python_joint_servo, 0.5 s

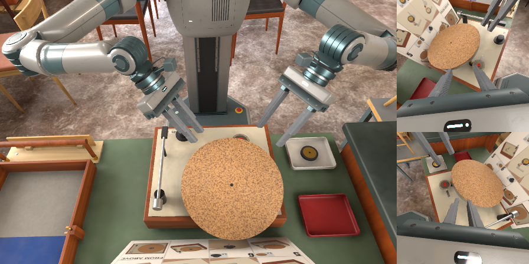R joints 81 43 -75 119 -102 63 16, 603 -54 957, 31 55 -77, 87 -48 1, 26. L joints 64 48 -50 119 -101 79 6, 609 150 960, 34 -51 -79, -84 -54 -1, 66. Torso joints 621. Base. Camera 1012 -31 1514, -60 -2 -80, 1 100 -4
right.servo_j([1.419, 0.748, -1.304, 2.081, -1.776, 1.101, 0.275])
right.gripper.move(0.026)
left.servo_j([1.123, 0.833, -0.866, 2.080, -1.755, 1.372, 0.100])
left.gripper.move(0.066)
torso.move(0.621)
base.move(0.000, 0.000, 0.000)

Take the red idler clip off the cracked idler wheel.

right.servo_j([1.200, 0.586, -1.297, 2.262, -2.367, 1.065, 0.736])
left.servo_j([0.767, 1.034, -0.747, 2.362, -2.095, 0.999, 0.365])
base.move(0.000, 0.000, -0.001)
